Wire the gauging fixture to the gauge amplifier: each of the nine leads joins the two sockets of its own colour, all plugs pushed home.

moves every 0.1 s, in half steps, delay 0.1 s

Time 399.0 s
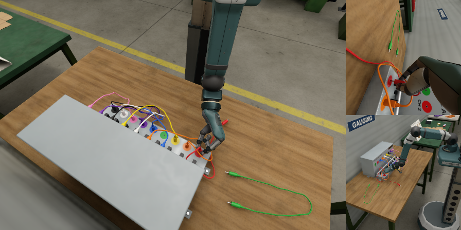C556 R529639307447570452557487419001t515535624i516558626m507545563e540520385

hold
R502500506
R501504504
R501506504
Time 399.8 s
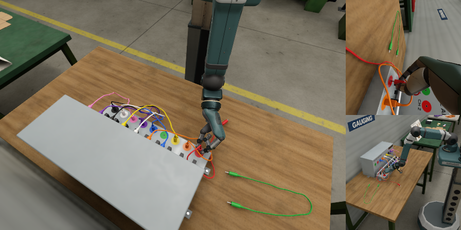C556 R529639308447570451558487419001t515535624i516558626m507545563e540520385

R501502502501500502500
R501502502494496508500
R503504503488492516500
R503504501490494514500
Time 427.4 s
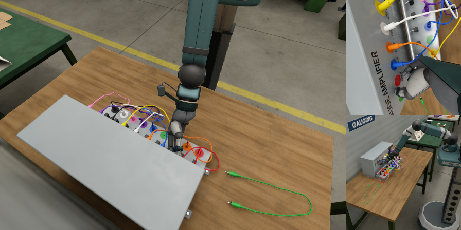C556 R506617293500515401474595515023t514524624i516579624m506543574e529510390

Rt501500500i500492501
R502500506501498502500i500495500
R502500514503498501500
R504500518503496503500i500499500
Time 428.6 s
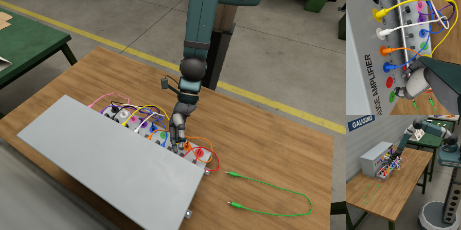C556 R508618301504519402469593517018t515524624i515571625m506543574e529506391

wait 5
R497500499
hold
hold
hold
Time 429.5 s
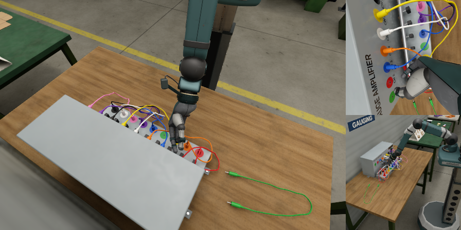C556 R508618301504520402469593518018t515524624i515571625m506543574e529506391

R507496508501496504500t500501500i500498500
R516492516501490510500t501509498i501490498m500500498
R522488524503482516500t501503500i501496500m500500499
R528486529506478519500t501511498i501489497m500500498
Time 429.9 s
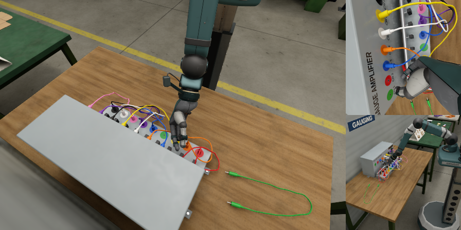C556 R510617303508521402464592516012t515528623i516565624m506543573e530504392

R529484526505474523500t500496501i500504501m500500501
R528488523506472525500i499505501
R521492514506472525500
R515494508506472525500
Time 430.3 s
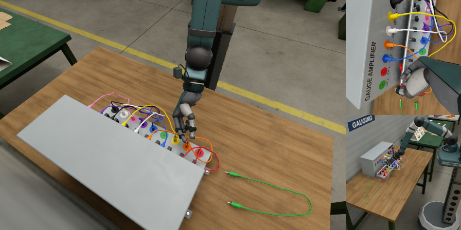C556 R516614308522527406446584512014t515527624i516567625m506543574e531499394

R511496503506472525500
R508496499506472525500
R508496499506474525500
R508496499506474525500
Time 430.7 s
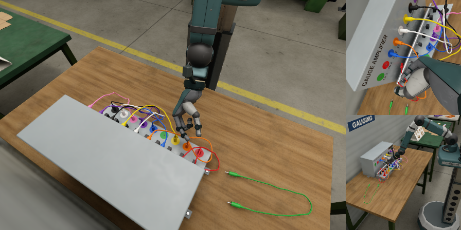C556 R519614309534536413431572503016t515525624i515569625m506543574e532498394

R510498499508472525500
R510498497506472525500
R510496497506472525500
R510496499505472523500
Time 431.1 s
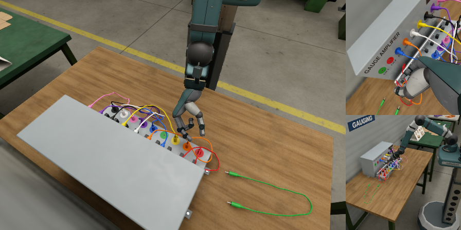C556 R521614309543547423419558491016t515525624i515569625m506543574e532497395

R510496499505472523500
R510496499505472523500
R510496497506472525500
R510498497506472525500
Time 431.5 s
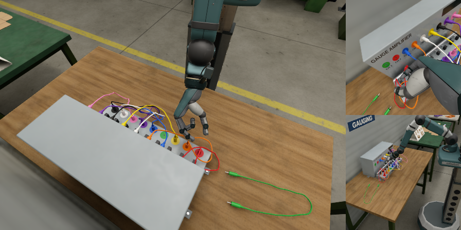C556 R523613309548558435414544476016t515525624i515569625m506543574e532496395

R512498498506472525500
R512496498505472523500
R512496498506470525500
R512498498506470525500
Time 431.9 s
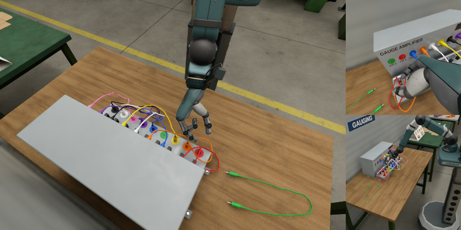C556 R526613309549570447414530460016t515525624i515569625m506543574e533495396

R513496496505470523500
R513496496505470523500
R514496498505470523500
R512498498505470523500
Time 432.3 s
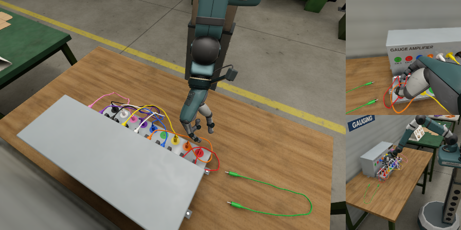C556 R528613309546579459419519445016t515525624i515569625m506543574e534494396

R512498498503470524500
R514498498503470524500
R514498498505468523500
R514500498506468525500
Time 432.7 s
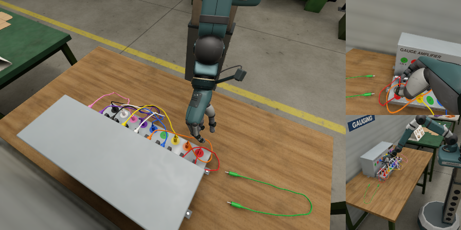C556 R530613309538588473432506427016t515525624i515569625m506543574e535494396

R512502498503470524500
R510506499503470524500
R510508499505470523500
R510508499505470523500
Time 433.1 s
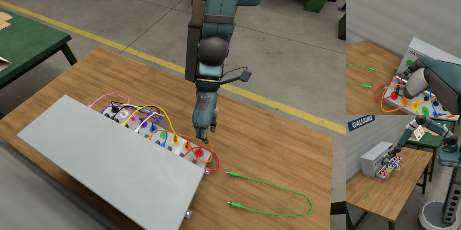C556 R532614309526595483450498413016t515525624i515569625m506543574e537494396

R510508497503470524500
R510508499503468524500
R512508498503468524500
R512508498503468524500
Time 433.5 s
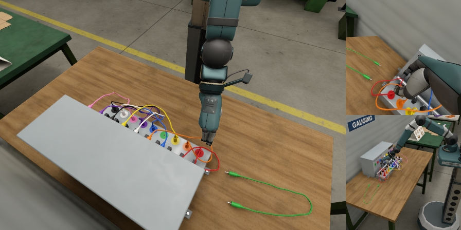C556 R533616309512599490471494404016t515525624i515569625m506543574e538495395

R510510499503468524500
R511510501503468524500
R511510501503468524500
R511508501503468524500
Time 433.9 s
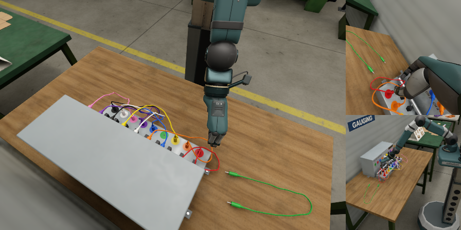C556 R535618309496600494495493400016t515525624i515569625m506543574e540496394

R511508501502468525500
R511510501501470523500
R509510501503472522500
R509508501502474520500
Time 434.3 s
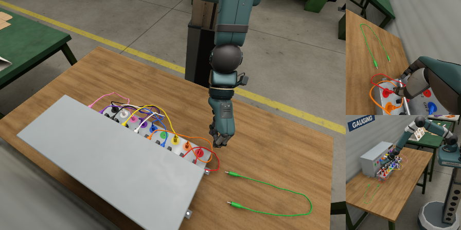C556 R536620309480598492518496402016t515525624i515569625m506543574e541498393

R506506500501478516500
R506506500502484512500
hold
hold
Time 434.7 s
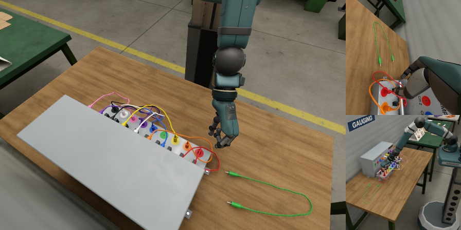C556 R537621309471595490532500405016t515525624i515569625m506543574e543499392

R501500502500500500500
hold
hold
hold
R498508501499502498500t500502500i500497500
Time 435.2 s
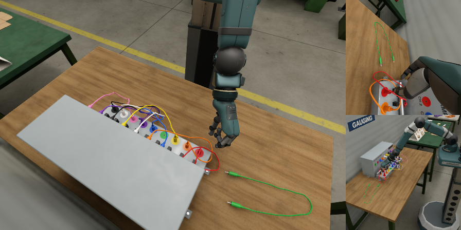C556 R538621309471595490532500405016t515525624i515569625m506543574e543499392

R496520501501504496500t501513498i502487497m500500498
R494532502501508496500t500504499i500495499m500501500
R494538502502508493500t501515496i502486496m500500498
R494538500502508493500t499495501i498506501m500500502
